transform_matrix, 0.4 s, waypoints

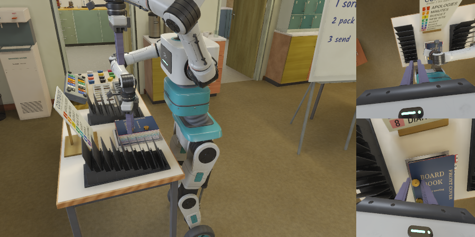R 333 25 881, 0 0 -100, -28 -96 0, 37. L 361 146 1267, 0 0 -100, 6 -100 0, 14. Base. Camera 425 1107 1540, -26 -83 -49, -96 29 3
right matrix: 0.961 -0.277 0.000 0.333 -0.277 -0.961 -0.003 0.025 0.001 0.003 -1.000 0.881; gripper: 0.037
left matrix: 0.998 0.062 0.003 0.361 0.062 -0.998 0.005 0.146 0.003 -0.004 -1.000 1.267; gripper: 0.014
base: 0.000 0.000 0.000

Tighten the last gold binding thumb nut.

right matrix: 0.826 0.564 -0.003 0.333 0.564 -0.826 -0.003 0.025 -0.004 0.001 -1.000 0.881
left matrix: 0.998 0.061 0.001 0.361 0.061 -0.998 0.005 0.146 0.002 -0.005 -1.000 1.267
